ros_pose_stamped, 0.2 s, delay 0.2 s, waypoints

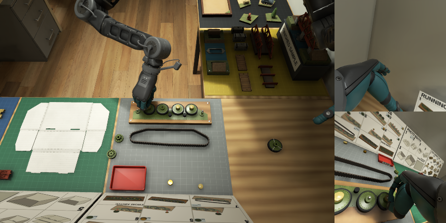R 479 -269 50, 5 -3 -100, 87 -49 6, 0, tips 17 41 105, 20 50 107, 6 44 71, -10 41 63. L 751 165 371, 59 -51 -63, -73 -67 -15, 96, tips 15 12 123, 21 -106 124, 4 -106 125, -13 -107 122. Base. Camera 926 -165 748, -52 -3 -86, -2 100 -2
right_pose: {position: {x: 0.4792, y: -0.2688, z: 0.0499}, orientation: {x: 0.864, y: 0.502, z: 0.013, w: 0.026}}
right_gripper: {position: 0.0000}
right_thumb: {thumb_x: 0.0166, thumb_y: 0.0405, thumb_z: 0.1054}
right_index: {index_x: 0.0205, index_y: 0.0498, index_z: 0.1066}
right_middle: {middle_x: 0.0063, middle_y: 0.0438, middle_z: 0.0706}
right_ring: {ring_x: -0.0097, ring_y: 0.0406, ring_z: 0.0627}
left_pose: {position: {x: 0.7506, y: 0.1645, z: 0.3709}, orientation: {x: 0.813, y: -0.393, z: 0.415, w: 0.111}}
left_gripper: {position: 0.0960}
left_thumb: {thumb_x: 0.0150, thumb_y: 0.0120, thumb_z: 0.1231}
left_index: {index_x: 0.0211, index_y: -0.1056, index_z: 0.1242}
left_middle: {middle_x: 0.0040, middle_y: -0.1062, middle_z: 0.1253}
left_ring: {ring_x: -0.0126, ring_y: -0.1069, ring_z: 0.1215}
base: {forward: 0.0000, left: 0.0000, turn_left: 0.000}

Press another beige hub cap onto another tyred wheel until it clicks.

right_pose: {position: {x: 0.4793, y: -0.2682, z: 0.0412}, orientation: {x: 0.864, y: 0.502, z: 0.016, w: 0.028}}
right_thumb: {thumb_x: 0.0194, thumb_y: 0.0514, thumb_z: 0.0997}
right_index: {index_x: 0.0212, index_y: 0.0403, index_z: 0.1011}
right_middle: {middle_x: 0.0064, middle_y: 0.0439, middle_z: 0.0655}
right_ring: {ring_x: -0.0097, ring_y: 0.0417, ring_z: 0.0576}
base: {forward: -0.0001, left: 0.0000, turn_left: 0.000}
